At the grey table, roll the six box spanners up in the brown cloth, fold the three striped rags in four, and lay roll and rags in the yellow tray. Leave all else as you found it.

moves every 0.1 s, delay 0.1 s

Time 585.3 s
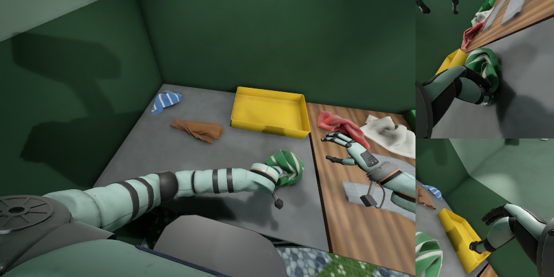C554 R592602313469571564469429564053t513507604i518572605m504572605e624570202 L555641302504600503422505437008t513469605i518446605m503449605e460605286 E514549

L497503499498500502500t500495500
Lt500495500
Lt500494500
Lt501490497i500506499m500504499
Lt503479490i499514496m500508497
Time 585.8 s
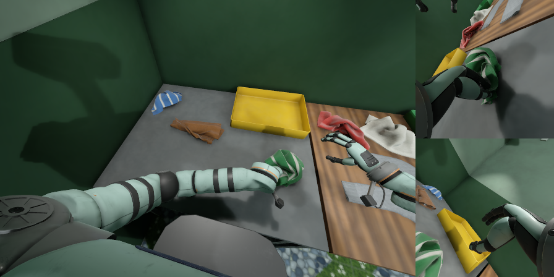C554 R592602313469571564469429564053t513507604i518572605m504572605e624570202 L554641302502600501422503437004t512464605i518446605m503449605e461605286 E514549

L498503499t505466481i499523490m501514494
Lt505467481i498524490
hold
hold
Li497522490
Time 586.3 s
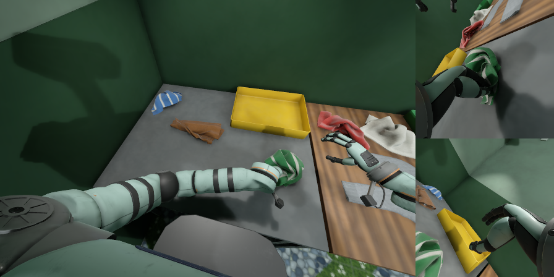C554 R592602313469571564469429564053t513507604i518572605m504572605e624570202 L554641302502600501422502437000t512457603i519449605m504456603e461605286 E514549

hold
hold
hold
hold
L498501499
L498498499500501500500
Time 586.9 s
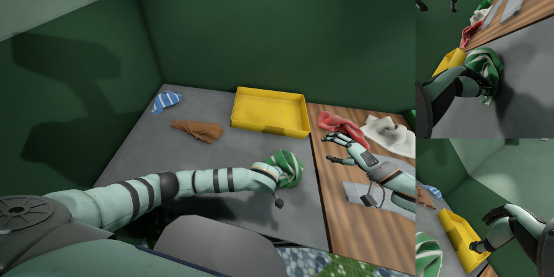C554 R592602313469571564469429564053t513507604i518572605m504572605e624570202 L554641302502600501422502437000t512456603i520449605m504456603e461605286 E514549

L499495500501502499500
L500491500501502498500
L499486501502503498500
L499483502502503498500
L500481503502503497500
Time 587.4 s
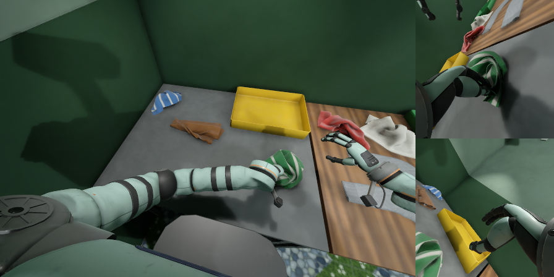C554 R592602313469571564469429564053t513507604i518572605m504572605e624570202 L554637302505600503420506440000t512456603i520450605m504456603e460605287 E514549

L500479504502503497500
L499478504502503497500
L499479504502503497500e498494510
L499484503502502498500e499494509
L499489502501501498500
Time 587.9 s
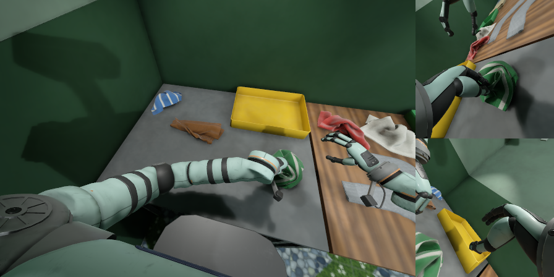C554 R592602313469571564469429564053t513507604i518572605m504572605e624570202 L555627305510599506417512445000t512456603i520450605m504456603e458602291 E514549

L499493501
L499497500
hold
hold
L497495500501500499500
L495490501502500498500
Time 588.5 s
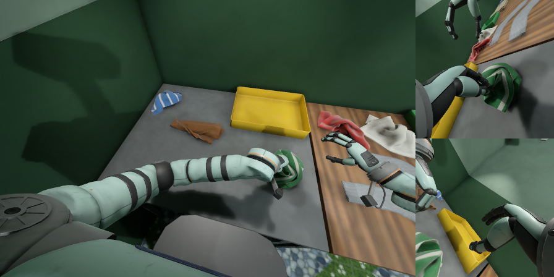C554 R592602313469571564469429564053t513507604i518572605m504572605e624570202 L555624305512599507417514446000t512456603i520450605m504456603e458602292 E514549

L492483503502500497500
L490477504503500496500
L488473505504500495500e488495511
L486471506504500494500e484488519
L486470507504500494500e484488517
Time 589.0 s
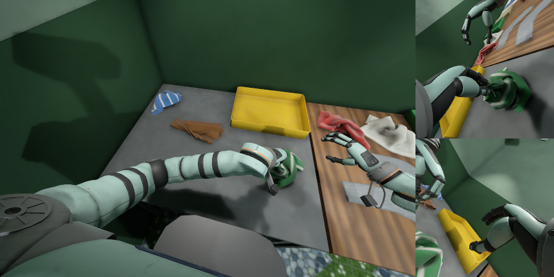C554 R592602313469571564469429564053t513507604i518572605m504572605e624570202 L551615308518598512418522447000t512456603i520450605m504456603e453601295 E514549

L486470507504500494500e488497506
L486470506504500494500e490501501
L486470506504500494500
L486470506504500494500
L487470506504500494500
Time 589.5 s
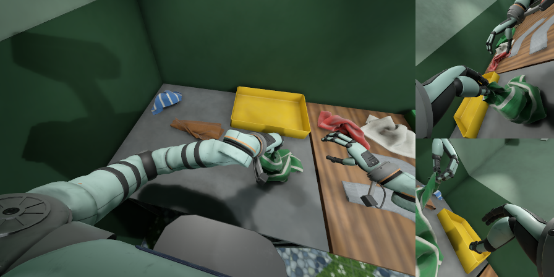C554 R592602313469571564469429564053t513507604i518572605m504572605e624570202 L544598312530594519422535449000t512456603i520450605m504456603e446598300 E514549

L487470506504500494500
L487470506504500494500
L488469506504500494500
L488469505504500494500
L488469505505500493500
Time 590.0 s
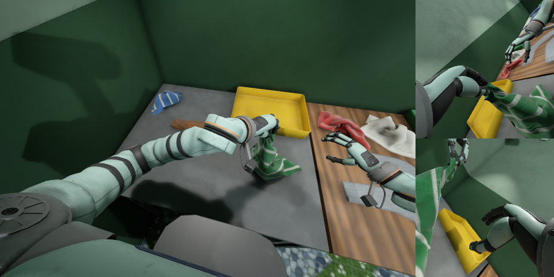C554 R592602313469571564469429564053t513507604i518572605m504572605e624570202 L538582316540588526426548452000t512456603i520450605m504456603e442595303 E514549

L488469505505500493500
L488470505504500494500
L488469506504500494500
L488469506505500493500e492489508
L489470505504500493500e492489508
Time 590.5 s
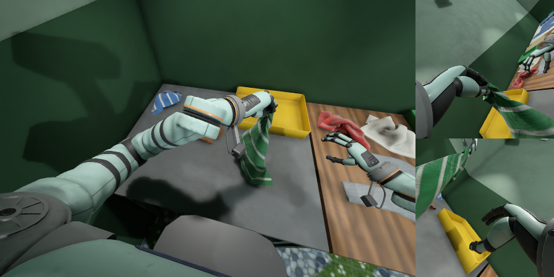C554 R593602313469571564469429564053t513507604i518572605m504572605e624570202 L532565319551580532433560457000t512456603i519450605m504456603e438590307 E514549

L489472504504500494500
L490475504504500495500
L493481503502500496500
L495488501501500497500
L497494500
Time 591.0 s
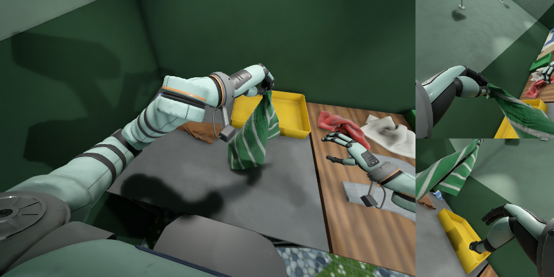C554 R593602313469571564469429564053t513507604i518572605m504572605e624570202 L528550322559572537440570461000t512456603i519450605m504456603e434585311 E514549

L498497500501499499500
hold
hold
hold
hold
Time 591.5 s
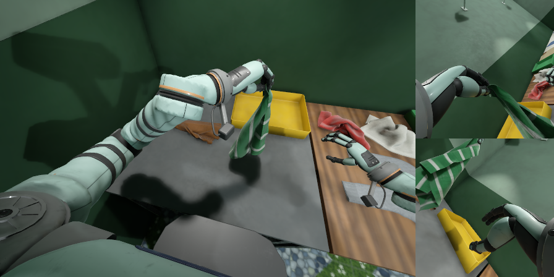C554 R593602313469571564469429564053t513507604i518572605m504572605e624570202 L527550323559571539441571461000t512456603i519450605m504456603e435585311 E514549

hold
hold
hold
hold
hold
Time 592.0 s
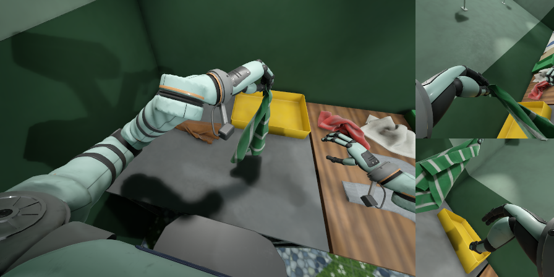C554 R593602313469571564469429564053t513507604i518572605m504572605e624570202 L527550323559571539441571461000t512456603i519450605m504456603e435585311 E514549

hold
hold
hold
hold
hold
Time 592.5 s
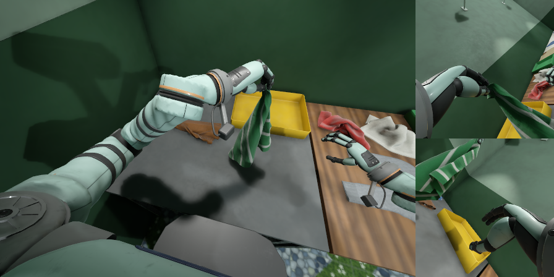C554 R593602313469571564469429564053t513507604i518572605m504572605e624570202 L527550323559571539441571461000t512456603i519450605m504456603e435585311 E514549

hold
hold
hold
hold
hold
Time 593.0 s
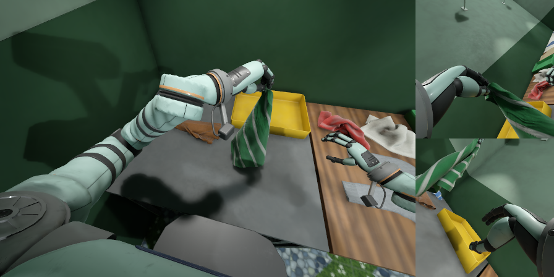C554 R593602313469571564469429564053t513507604i518572605m504572605e624570202 L527550323559571539441571461000t512456603i519450605m504456603e435585311 E514549

hold
hold
hold
hold
hold
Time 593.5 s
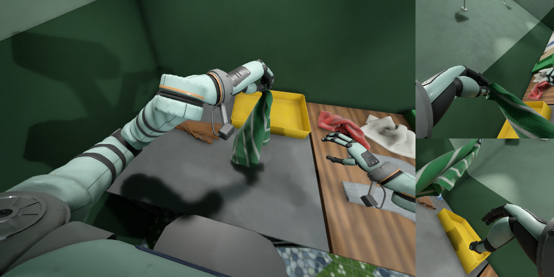C554 R593602313469571564469429564053t513507604i518572605m504572605e624570202 L527550323559571539441571461000t512456603i519450605m504456603e435585311 E514549

hold
hold
hold
hold
hold
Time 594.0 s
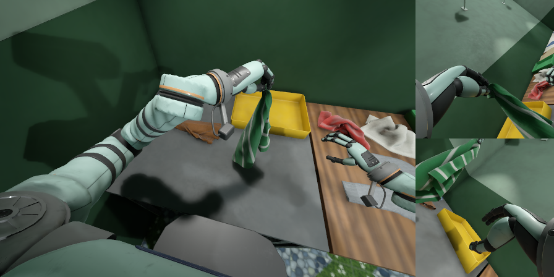C554 R593602313469571564469429564053t513507604i518572605m504572605e624570202 L527550323559571539441571461000t512456603i519450605m504456603e435585311 E514549

hold
hold
hold
hold
hold
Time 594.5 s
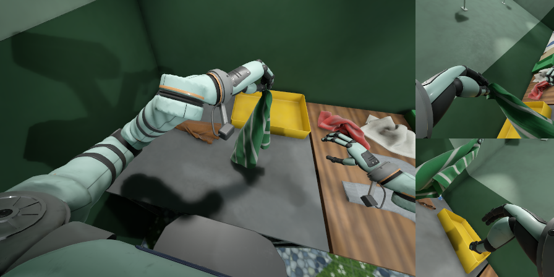C554 R593602313469571564469429564053t513507604i518572605m504572605e624570202 L527550323559571539441571461000t512456603i519450605m504456603e435585311 E514549

hold
hold
hold
hold
hold
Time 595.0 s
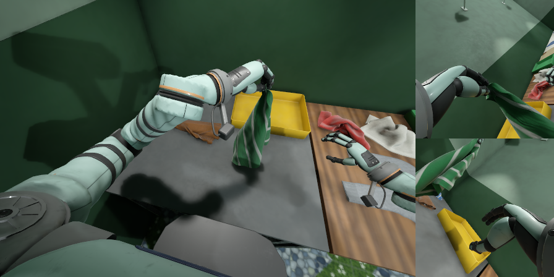C554 R593602313469571564469429564053t513507604i518572605m504572605e624570202 L527550323559571539441571461000t512456603i519450605m504456603e435585311 E514549

hold
hold
hold
hold
hold
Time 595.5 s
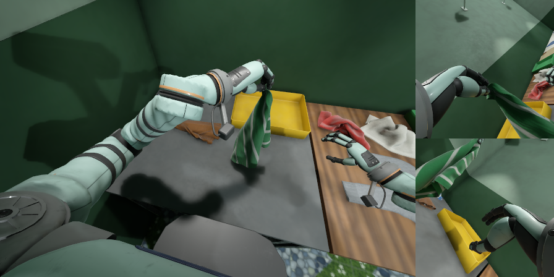C554 R593602313469571564469429564053t513507604i518572605m504572605e624570202 L527550323559571539441571461000t512456603i519450605m504456603e435585311 E514549

hold
hold
hold
hold
hold
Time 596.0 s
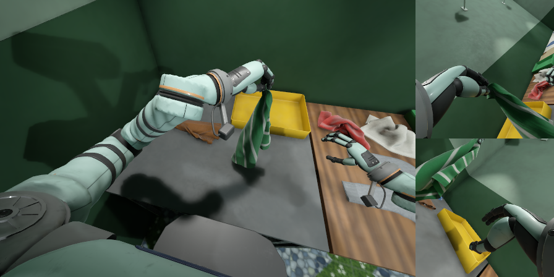C554 R593602313469571564469429564053t513507604i518572605m504572605e624570202 L527550323559571539441571461000t512456603i519450605m504456603e435585311 E514549

hold
hold
hold
hold
hold
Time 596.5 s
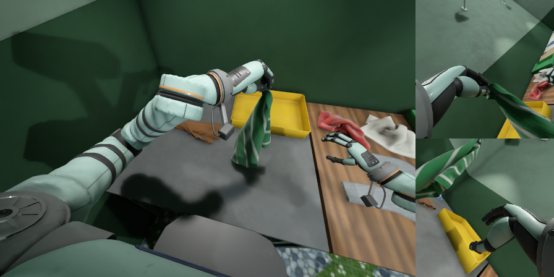C554 R593602313469571564469429564053t513507604i518572605m504572605e624570202 L527550323559571539441571461000t512456603i519450605m504456603e435585311 E514549

hold
hold
hold
hold
hold
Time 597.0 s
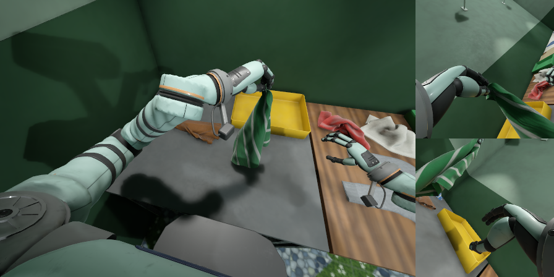C554 R593602313469571564469429564053t513507604i518572605m504572605e624570202 L527550323559571539441571461000t512456603i519450605m504456603e435585311 E514549

hold
hold
hold
hold
hold
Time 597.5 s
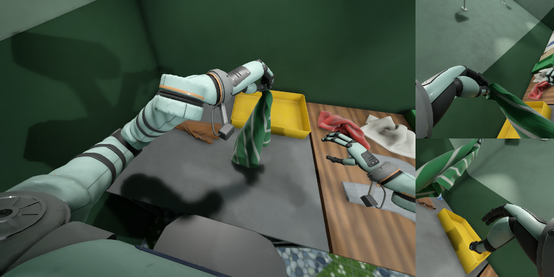C554 R593602313469571564469429564053t513507604i518572605m504572605e624570202 L527550323559571539441571461000t512456603i519450605m504456603e435585311 E514549

hold
hold
hold
hold
hold
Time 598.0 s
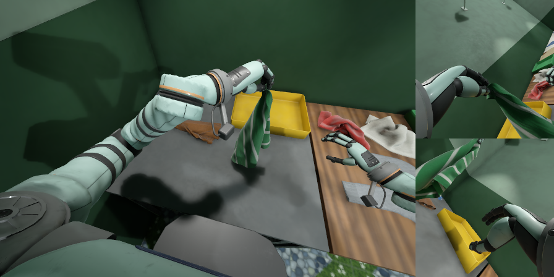C554 R593602313469571564469429564053t513507604i518572605m504572605e624570202 L527550323559571539441571461000t512456603i519450605m504456603e435585311 E514549

hold
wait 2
R498498499499500501500t500496500i500505500m500504500 L498499498500502500500
R496498499497499502500 L497499498500504500500
R493499500495498504500t500496500 L496499497500506500500
R491499500493498505500i500501500 L495500496500508500500
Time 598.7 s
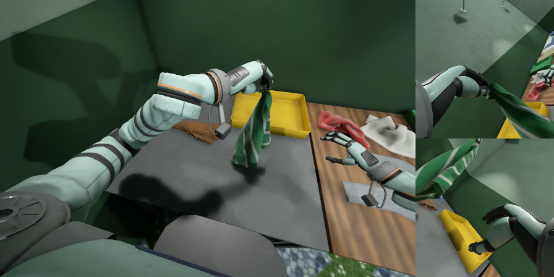C554 R591602313466572560471431566060t513503604i518576605m504575605e625567203 L527550322561571535439570465000t512456603i519450605m504456603e432584311 E514549

R490499500492497506500 L494500496500510500500
R489500500491497507500 L493500496500511500500
R489500500490497507500 L494500495500512499500
R489499499490497507500 L494500495500512499500
R489499499490497508500 L494500495500512500500
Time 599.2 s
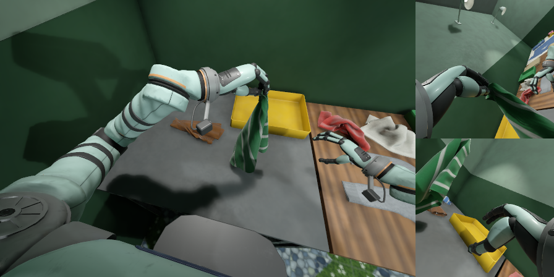C554 R586603313455576547475439575061t513502604i518576606m504576605e628561209 L525551320567571523433571477000t512456603i519450605m504456603e424583310 E514549

R489499500490496507500 L494500495500512500500
R490500500491496507500 L494500495500512500500
R490500500491497507500 L494500495500511500500
R489500500490497507500 L494500495500511500500
R489500500490497507500 L494500495499512500500
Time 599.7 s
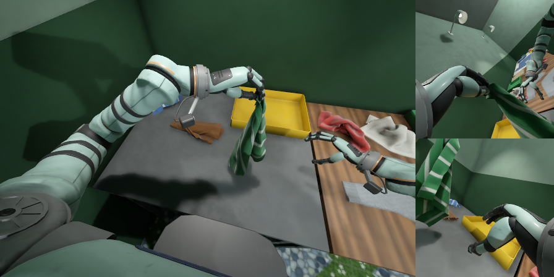C554 R580604313441575529478450584061t513502604i518576606m504576605e629555216 L522551317570571508429570492000t512456603i519450605m504456603e415578310 E514549

R489500500490497507500 L495500495499511499500
R489500500491497507500 L495500496500510499500
R490500500491497508500 L496501497500508500500
R490501500491498508500 L497502497500505500500
R491502500491499508500 L497503497500503500500
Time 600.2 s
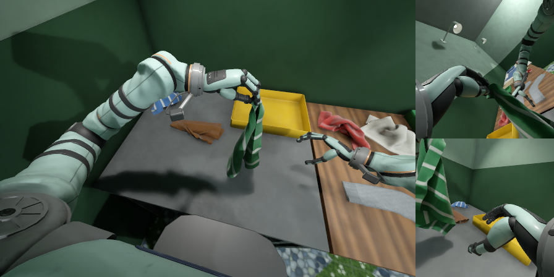C554 R574605313429569512480464591061t513502604i518576606m504576605e629552224 L520553315571571495430571505000t511456603i519451605m504456603e412576310 E514549

R491502500491500509500 L498503497
R492501500491500509500 L498503498
R492501500491500508500 L498504498
R491502501492500508500 L498504498
R491502500492500509500 L498503499
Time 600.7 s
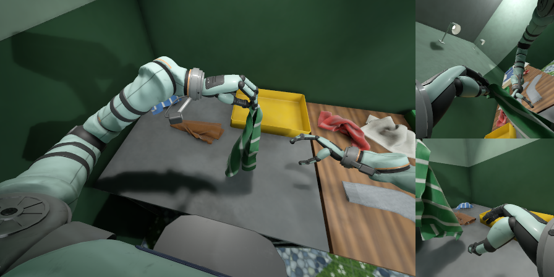C554 R569606313418557501485477596061t513502604i518576606m504576605e628554229 L519555314570571494430571506000t511456603i519451605m504456603e411578309 E514549

R492502500491500509500 L498503499
R492502500491500509500 L498503498
R491502500492500509500 L498504498
R491502500492500508500 L498504498
R492502500492500507500 L498503498
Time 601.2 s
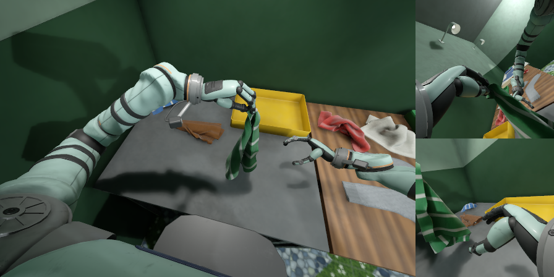C554 R565608313409541492487490599061t513502604i518576606m504576605e627558233 L519558314570571493430571506000t511456603i519451605m504456603e410580307 E514549

R493501500493500507500 L499502499
R495500500495500505500 L499501499
R497500500497500503500
L499499499
L499499499
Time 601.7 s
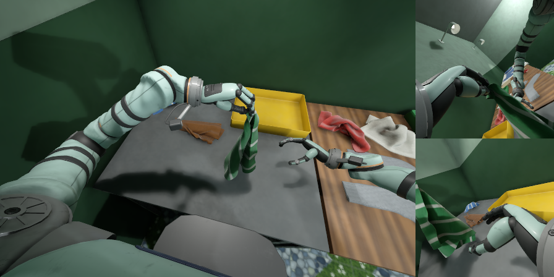C554 R562608314405531489488499599061t513502604i518576606m504576605e626560236 L519560314570571494430571506000t511456603i519451605m504456603e410581306 E514549

R499498499500500500500
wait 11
R495498497500499500500t500502500m500499500
R489496494500498499500t500508500i500494500m500493500
R483494491500497499500t500506500i500489500m500490500
R479494490500496499500t500505500m500495500
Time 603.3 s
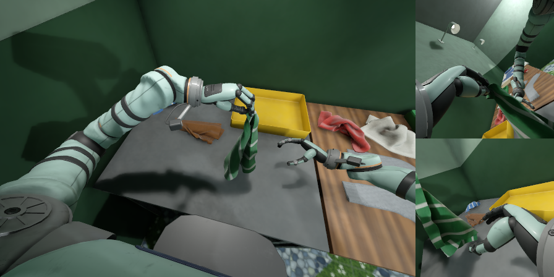C554 R560608313406531487486499599058t513504604i518575606m504574605e626559236 L518560314570571493430571506000t511456603i519451605m504456603e410581306 E514549

R476493489500495499500t500505500i500496500m500495500
R476493488501495499500i500498500
R476493488501495499500i500497500m500499500
R476493489500496499500t501510499i500492499m500497499
R479495491500497499500t500502500i500498500m500499500
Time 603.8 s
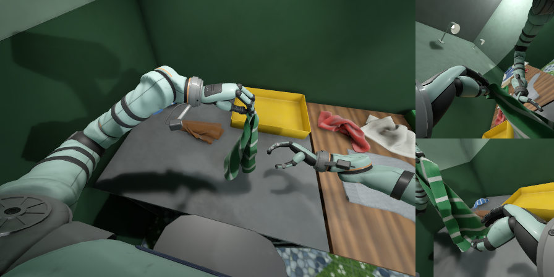C554 R547605307408533479478499597041t513512604i518566606m504566605e626558238 L519560314570571493430571506000t511456603i519451605m504456603e410581306 E514549

R482498492500497499500i500502500
R484501493
R486503495t500498500m500501500
R487503496
R487503496
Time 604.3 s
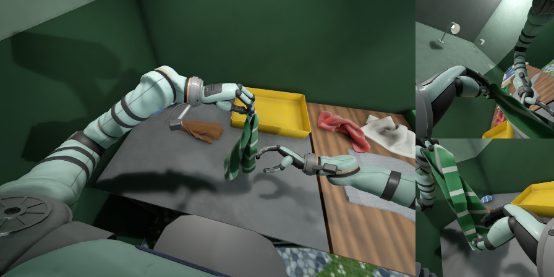C554 R538605303409534475474500597038t513514604i518565605m504565605e625559241 L519560314570571493430571506000t511456603i519451605m504456603e410581306 E514549

R487503496
R488503496
R491502496
R493501497
hold
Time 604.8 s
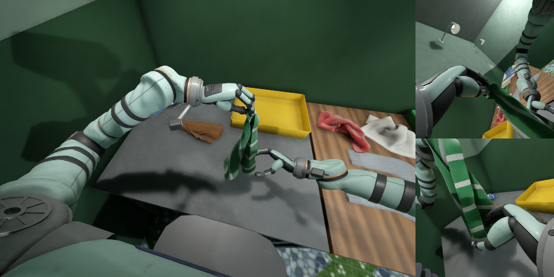C554 R531608301409534475474500597039t513513604i518565605m504566605e623563242 L518560314570571494430571506000t511456603i519451605m504456603e410581306 E514549

R499499499
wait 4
R500499499
hold
hold
Rt500503500i500497500m500498500
Rt500505500i500495500m500495500
Ri500495500
Rt500504500i500495500m500495500
